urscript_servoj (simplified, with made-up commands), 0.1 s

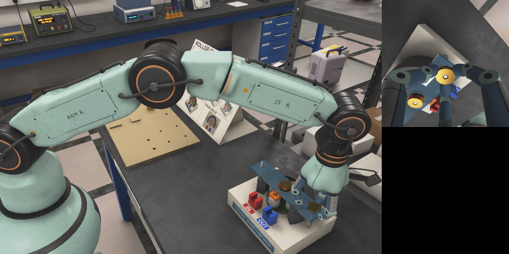R joints 53 55 50 5 71 132, 403 -533 137, 0 0 -100, -99 10 0, 23, tips 0 -19 146, 17 10 146, -17 10 146. Torso joints 302. Base. Camera -112 -650 691, 58 58 -58, 70 -72 -3
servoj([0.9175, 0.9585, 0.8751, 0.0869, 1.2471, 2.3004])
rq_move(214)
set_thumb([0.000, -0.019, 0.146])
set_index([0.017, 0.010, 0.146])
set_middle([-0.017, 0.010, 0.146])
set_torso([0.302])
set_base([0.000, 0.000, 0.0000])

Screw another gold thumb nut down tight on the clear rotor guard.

servoj([0.9167, 0.9596, 0.8700, 0.0869, 1.2505, 2.7825])
rq_move(239)
set_thumb([0.000, -0.017, 0.145])
set_index([0.014, 0.008, 0.145])
set_middle([-0.014, 0.007, 0.145])
set_base([0.000, 0.000, 0.0003])
